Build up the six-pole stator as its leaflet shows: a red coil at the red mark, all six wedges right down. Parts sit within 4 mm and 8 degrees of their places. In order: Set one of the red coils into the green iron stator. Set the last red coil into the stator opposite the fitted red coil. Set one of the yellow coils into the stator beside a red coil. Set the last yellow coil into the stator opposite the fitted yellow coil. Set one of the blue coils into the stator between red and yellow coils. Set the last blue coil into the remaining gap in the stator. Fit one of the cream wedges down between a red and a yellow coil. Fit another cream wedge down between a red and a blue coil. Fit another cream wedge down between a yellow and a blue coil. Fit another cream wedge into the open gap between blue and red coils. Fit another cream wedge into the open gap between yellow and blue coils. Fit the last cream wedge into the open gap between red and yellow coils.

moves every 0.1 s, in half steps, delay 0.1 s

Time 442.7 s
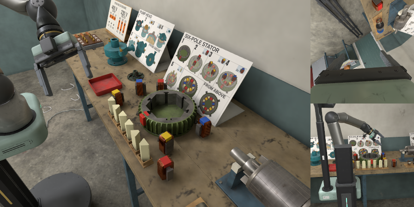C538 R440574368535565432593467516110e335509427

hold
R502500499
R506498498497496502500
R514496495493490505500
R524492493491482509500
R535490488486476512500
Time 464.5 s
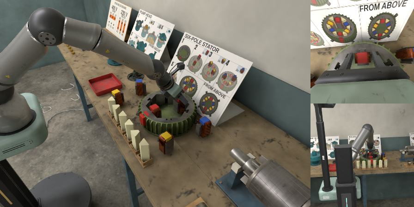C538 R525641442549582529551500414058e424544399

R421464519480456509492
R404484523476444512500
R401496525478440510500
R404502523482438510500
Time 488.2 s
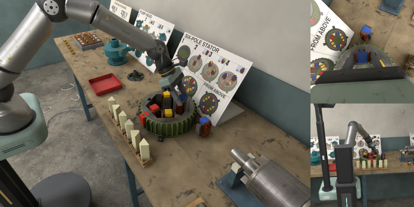C538 R524632423545585474450499413048e418539432

hold
hold
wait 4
R498518501
R498540501
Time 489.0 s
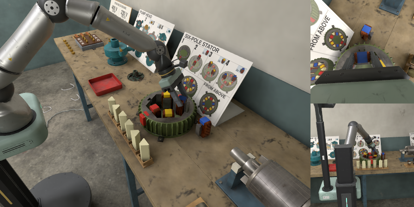C538 R524633423545585474450500413048e418539432

R498544501
R498530501
R498516501
R500512500500500500510
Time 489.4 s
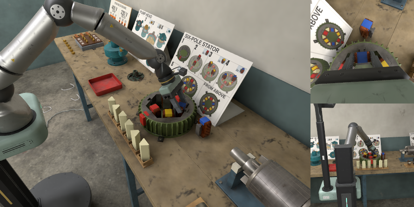C538 R524642423545585474450500413048e421543434

hold
hold
hold
hold
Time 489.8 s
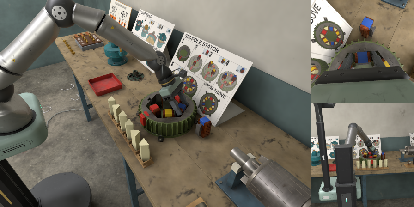C538 R524643423545585474450500413058e422544434

hold
hold
hold
R500502500
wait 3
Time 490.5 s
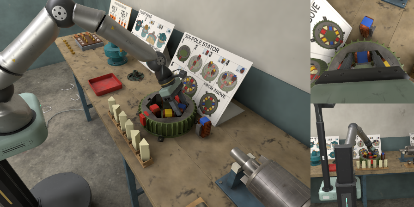C538 R524644423545585474450500413058e422544434

R499466498500498500500
R504438495500492503500
R519448482501472509500
R538474466501452516500
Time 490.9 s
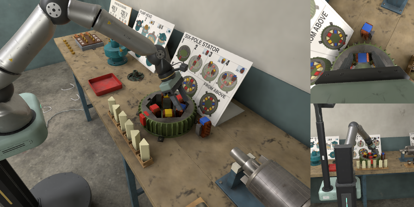C538 R525635423545586477456499410058e420541432

R543488457501442516500
R542494463504438512500
R542496463503438508500
R541498461503438505500
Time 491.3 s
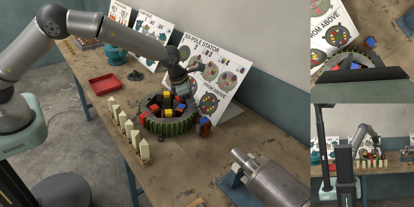C538 R534632414542591497499497400058e425545410

R542504463504438502500
R541510461504442499500
R528522473505462497500
R512532486503480498500
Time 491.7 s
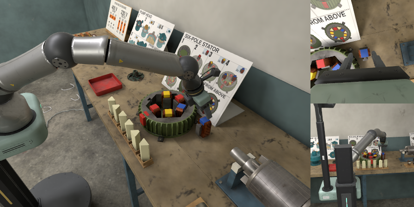C538 R543634406537591517541500409058e432559392

R503522498
hold
hold
hold
